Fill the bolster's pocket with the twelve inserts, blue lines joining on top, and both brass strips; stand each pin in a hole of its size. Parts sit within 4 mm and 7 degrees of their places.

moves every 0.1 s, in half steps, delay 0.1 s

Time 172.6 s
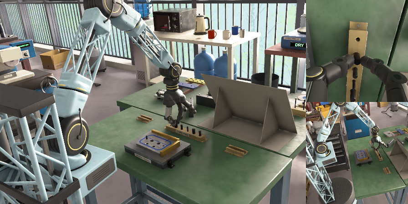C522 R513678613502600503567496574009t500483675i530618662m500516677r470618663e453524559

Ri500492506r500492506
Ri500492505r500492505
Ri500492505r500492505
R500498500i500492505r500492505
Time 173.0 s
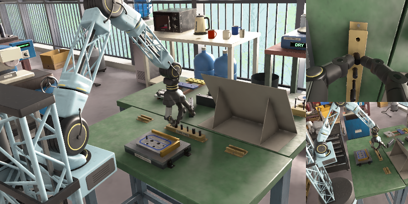C522 R513678613502600503567496574009t500483675i530608669m500516677r470607670e453524559

R500488500i500492505r500492505
R500476500i500492505r500492504
R500454500i500493504r500496502
R500438500
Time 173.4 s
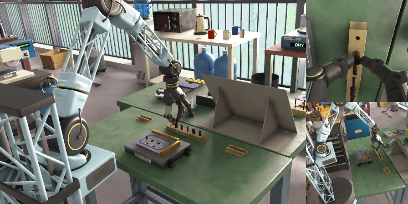C522 R513673613502600503567496574009t500483675i530599675m500516677r470599675e451522556

R499432498r500497501
R498440496
R492458486
R481478471499500503500
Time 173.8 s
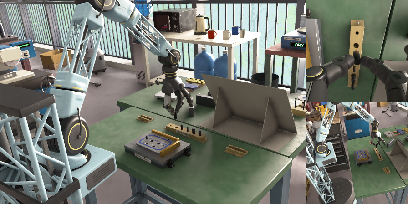C522 R512660612503600503567496574009t500483675i530597676m500516677r470596676e446516550

R467492451i500499500r500499500
R455498432
R441498414
R434498404i500498500
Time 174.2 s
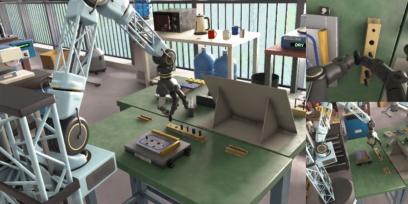C522 R503659597502600503567496574009t500483675i530596676m500516677r470595676e441510539

R433502400
R435506401
R442510413
R454512430
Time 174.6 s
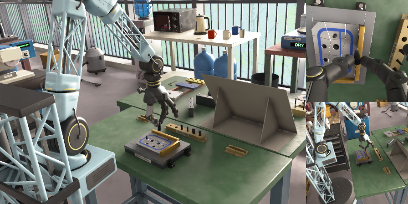C522 R490660578502600504567496574009t500483675i530594676m500516677r470595676e435504527

R470510454
R482506473
hold
R498500496
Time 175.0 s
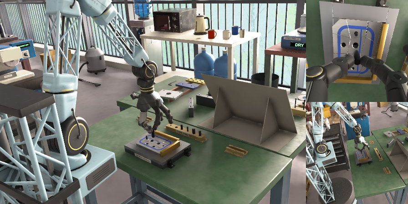C522 R484662569502600503567496574009t500483675i530594676m500516677r470595676e431501520

R500500500
hold
R498500501
R493504505
R489510509501502497500
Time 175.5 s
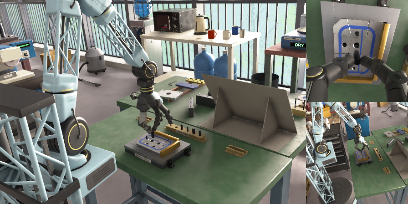C522 R484662569502600503567497574009t500483675i530594676m500516677r470595676e431501521

R490522508
R496530506
R499526503
R500514500
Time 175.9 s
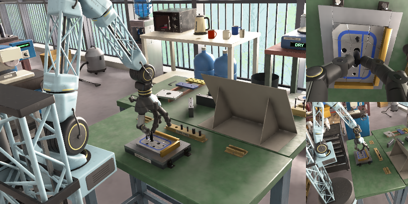C522 R483668571503600503568496573009t500483675i530594676m500516677r470595676e433503525

R499506498
R500502500
hold
hold
